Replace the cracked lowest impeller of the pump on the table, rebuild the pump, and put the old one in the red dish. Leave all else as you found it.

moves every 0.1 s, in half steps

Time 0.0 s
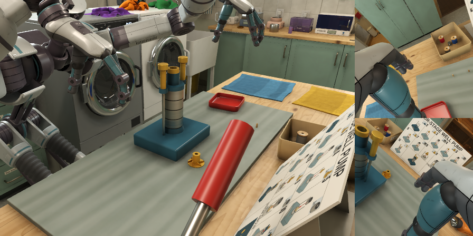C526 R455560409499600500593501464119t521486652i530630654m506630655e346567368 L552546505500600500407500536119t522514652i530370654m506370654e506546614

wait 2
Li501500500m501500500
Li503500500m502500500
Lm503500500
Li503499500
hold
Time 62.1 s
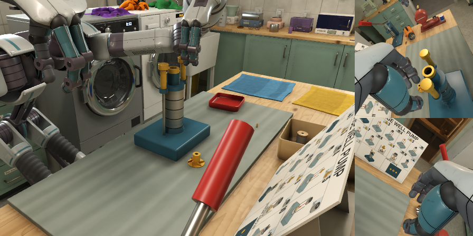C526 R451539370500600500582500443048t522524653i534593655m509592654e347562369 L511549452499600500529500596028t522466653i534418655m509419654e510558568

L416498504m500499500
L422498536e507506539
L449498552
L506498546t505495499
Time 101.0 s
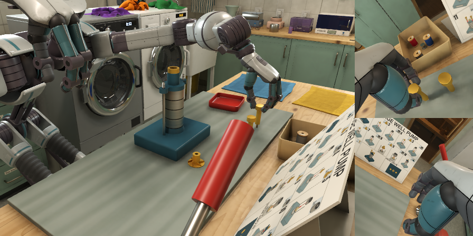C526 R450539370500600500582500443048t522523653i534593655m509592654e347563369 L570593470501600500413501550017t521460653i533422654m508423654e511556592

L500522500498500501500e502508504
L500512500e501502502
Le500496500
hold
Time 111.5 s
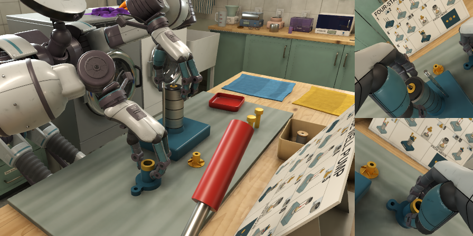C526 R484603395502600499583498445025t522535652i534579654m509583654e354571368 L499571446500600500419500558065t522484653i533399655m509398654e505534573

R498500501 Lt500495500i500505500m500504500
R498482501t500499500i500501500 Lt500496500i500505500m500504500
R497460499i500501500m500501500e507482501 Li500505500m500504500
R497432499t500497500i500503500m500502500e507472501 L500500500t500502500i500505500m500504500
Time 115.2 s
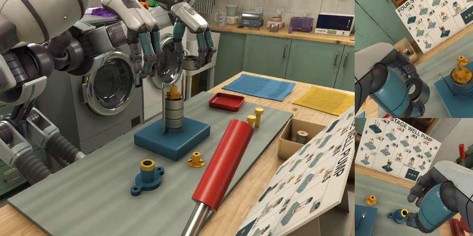C526 R482548419501600499559499419022t522537653i533579654m509580654e383542376 L513557473501600500419501558050t521479653i534408654m509408654e505533600

R546500580497484499500t499499500i500501500m500501500e556468527 L529590559501500502500
R545500578499470498500m500503501e549486521 L525598550
R546502576500466500500 L525602546
R543506570500466500500 L525602546
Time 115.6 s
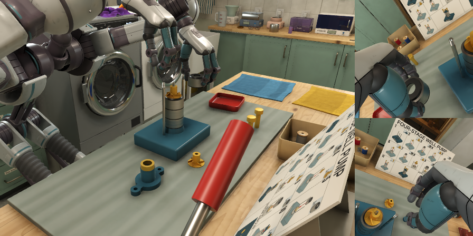C526 R491548435502600498570497429022t521537653i533580654m509580654e394537381 L519577484500600500419500558050t521479653i534408654m509408654e506545613

R536512565499466498500 L526600547e498558558
R527528549501472497500 L523600545e494552553
R518548534 L516596535e495550542
R510568517502494499500 L510588522e497546532
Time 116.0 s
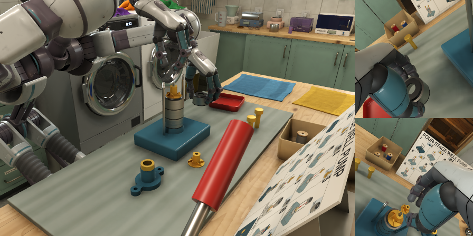C526 R497554446502600498582497443024t521536653i533580654m509580655e400539382 L523597493500600500419500558050t521479653i534408654m509408654e505556623

R507574506 L508568512e498534521
R503572501 L502544504
R499556498 L500518500t503474495
R498536501
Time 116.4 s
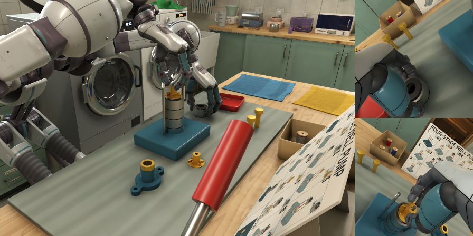C526 R498567447503600498583497444024t521536653i533580654m509580655e400546380 L524607494500600500419500558050t521479653i534408654m509408654e505561626

hold
R500504500
hold
hold
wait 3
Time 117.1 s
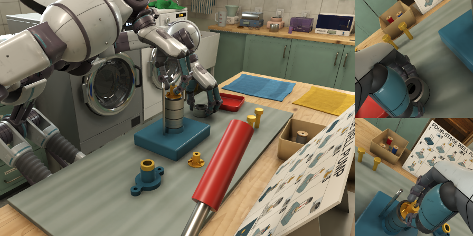C526 R498569447503600498582497444024t521536653i533580654m509580655e399547380 L524607494500600500419500558050t521479653i534408654m509408654e505561625

hold
L502500499
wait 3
R501502502t500502500i500497500m500496500 Lt501486498i499507499m500506499
Rt500504500i500496500m500495500 Lt500501500i500501500m500501500
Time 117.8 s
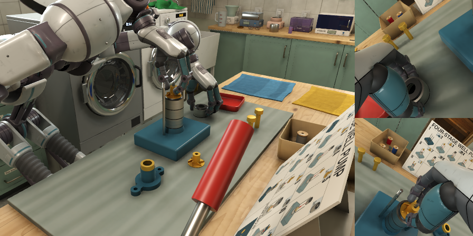C526 R498569447503600498582497444021t521537653i533579654m509578655e399547380 L525607494500600500419500558051t521479653i534408654m509408654e505561625

Ri500496500m500495500 L500498500i500499500m500499500
Rt500503501i500495500m500499500 L500496500
Rt500503500i500495500 L500486500t500499500i500499500m500499500
Rt500503500i500498500 L498472501t500500499i500499500m500499500
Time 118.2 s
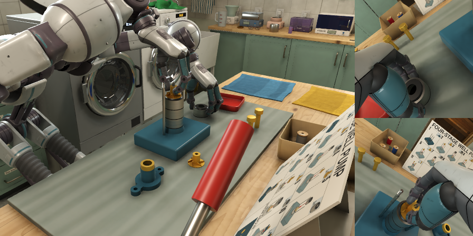C526 R498570447503600498582497444014t521541653i534574655m509577655e399547380 L525605494500600500419500558055t521482653i534407654m509406655e505561625

Rt500505500i500501500 L500456500t500504500i500495500m500495500
Rt501505499i499496499m500496499 L500444500i500495500m500495500e497470495
Rt502517494i498489496m499490496 L504436500t500502501m500496500e497466497
Rt503522491i498486495m499487494 L506432499t500499500e497466495
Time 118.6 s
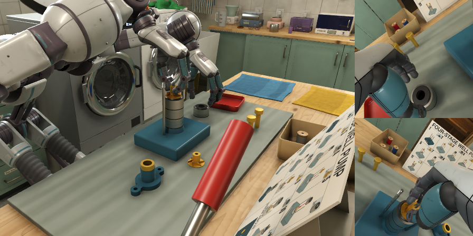C526 R498570447503600498582497444011t522544653i533573654m509576655e399547380 L525594494500600500419500558063t521485653i534402654m509401655e505556625

Rt502521492 L511430499e497468493
Rm500489495 L513428499e498470490
Ri498491497 L514426498e497468493
L516428497e497466488
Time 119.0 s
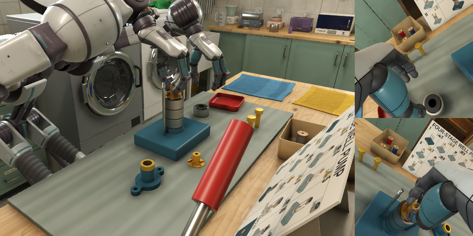C526 R498570447503600498583497444009t522544653i534571654m509575654e399547380 L528579494500600500419500558061t521483653i534402654m509401655e504550623

L521428497
R499496498 L521428497
R499494498499500498500t502522492i498490497m499488495 L522428499
R498490501 L519428498e496470486
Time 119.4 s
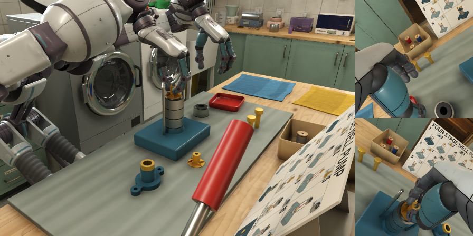C526 R498570447503600498583496444009t522544653i534571654m509575654e399547380 L532565494499600500419499558061t521483653i534402654m509401655e504544620

R498484501498502496500t502525490i497489496m499487494 L519430498e495468485
R498478501496502495500t503528488i497487495m499485493 L517430499e493464485
R498466501t503529487i497486494m499484492 L515438500
R497456499t503530487i497485494m499483492 L513446499
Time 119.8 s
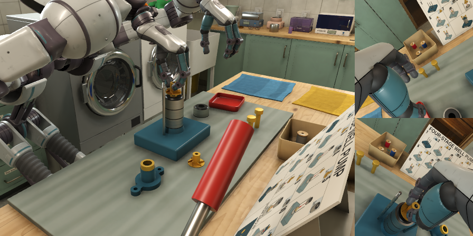C526 R498566447505600496582494443008t522545652i534571654m508575654e400545380 L535552493499600500419499558061t521483653i534402654m509401655e503537617

R499438498 L511462499
R499432498 L506472499
R497436499499500498500e499472507 L502484499
R496450500e495476504 L500492500499500498500
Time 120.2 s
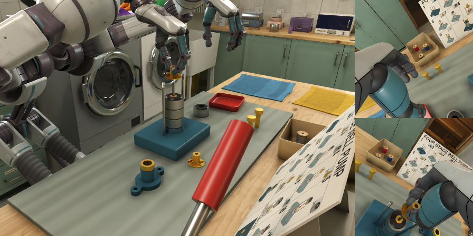C526 R498554447506600496582493443007t522545652i533571654m507575654e400540382 L537547493500600500419499558061t521483653i534402654m509401655e502535615

R498484501e496488502
R503500501
hold
Rt501529488
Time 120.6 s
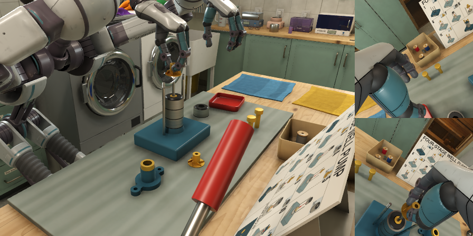C526 R498553447506600496582493443007t522545652i533571654m507575654e400539383 L537547493500600500419500558061t521483653i534402654m509401655e502535615

hold
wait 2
L498500501
hold
hold
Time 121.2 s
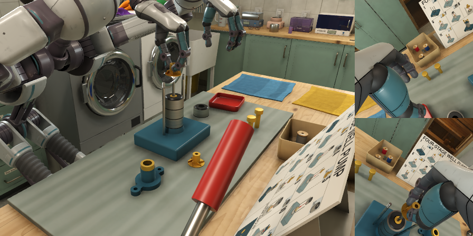C526 R498553447506600496582493443007t522545652i533571654m507575654e400539383 L537547493500600500419500558061t521483653i534402654m509401655e502535615

hold
R501492488t501527489i498487495m500484492 L493500490500508500500
R505488473t500525490m500485493 L484500479500520500500
R508490459t500524490i498488495 L474500468500530500500
R508496450t500523491i497489496 L470500463500536500500e506506484
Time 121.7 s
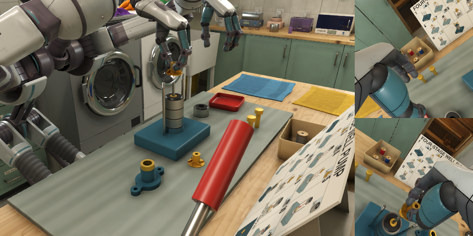C526 R499552443506600496582493443007t521545652i534570654m507575654e398539382 L534547490500600500426500567061t521483653i534402654m509401655e503536613

R509500439i497490496 L468500460500540500500
R511502429m501486493 L466500459500540500500
R513510423501500497500 L466500459499540503500
R512520422t500522492m500486494 L467502458499542503500
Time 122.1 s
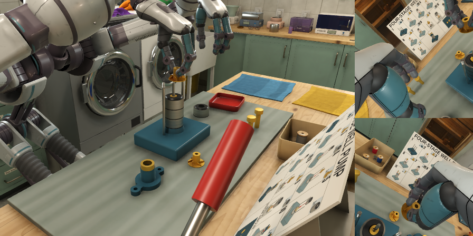C526 R501552430506600496582493443008t521545652i534570654m509576655e393543378 L527547481500600500447500585061t521483653i534402654m509401655e505538608

R512534426 L467500458498542501500
R511544433 L465502457500540500500e509512463
R510554440 L466500459500540500500e508506459
R510558445i498491497 L466500459501536502500
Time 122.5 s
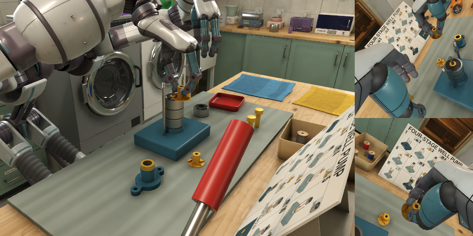C526 R504561416506600496582493443008t521545652i533570654m508576655e386550375 L520547473501600500474500597061t521483653i534402654m509401655e507541601

R509564447 L468500460499508503500
R510566449499500498500e470530487 L467500458498478501500
R508564450m500485493e468526488 L466498459500462500500
R506562451 L463500458500458500500
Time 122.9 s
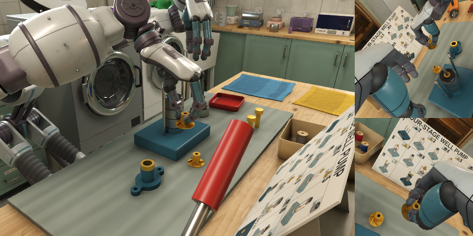C526 R506574405507600496582492443008t521545652i533570654m508576655e381556372 L514547464500600500468500595061t521483653i534402654m509401655e507538594

R507562448 L464500459500458500500
R510564449 L466502459499458498500e485454463
R510564449 L467500458499458498500e483452457
R509564452 L466500459499460498500e480450452
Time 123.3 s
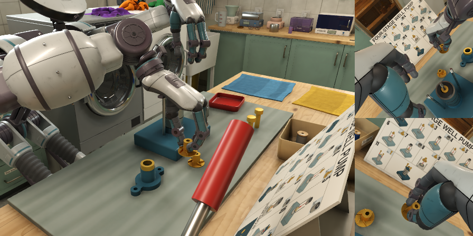C526 R507587395507600496582492443008t521545652i534570654m509576655e376562370 L507547456500600500441500581061t521483653i534402654m509401655e504529586

R507566453499500498500 L469506461500460500500
R508566459 L472510467500460500500
R506564471 L475526470502466499500
R504558480 L479538474502476499500
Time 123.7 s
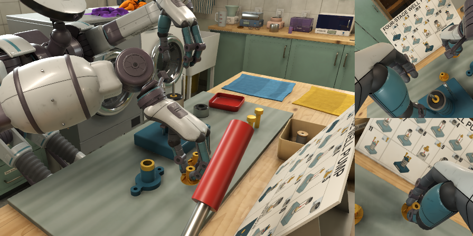C526 R509600387507600496582492444008t521545652i534570654m509576655e373567370 L501549449500600500422500563061t521483653i534402654m509401655e501522577

R500546491 L486564484500488500500
R501534497 L491582491e513530494
R501518502 L497596499e515534504
L500596500500500500500
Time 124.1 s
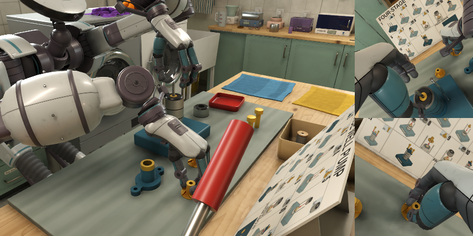C526 R509607386508600496582492444008t521545652i534570654m509576655e372570369 L499564446500600500419500558061t521483653i534402654m509401655e502527574

L501582502
L500560500
L500532500
hold
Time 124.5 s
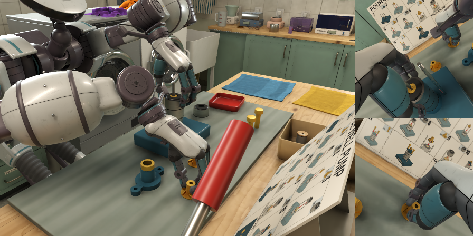C526 R509607386508600496582491444008t521545652i534570654m509576655e372570369 L499578446500600500419500558061t521483653i534402654m509401655e505534574

hold
R500500500 L498500501
hold
Rt500511497i499496499m500492497 L500502500t500496500i500503500m500504500
R500498500t501500500i500499500m500499500 L503502501t500495500i500505500m500505500
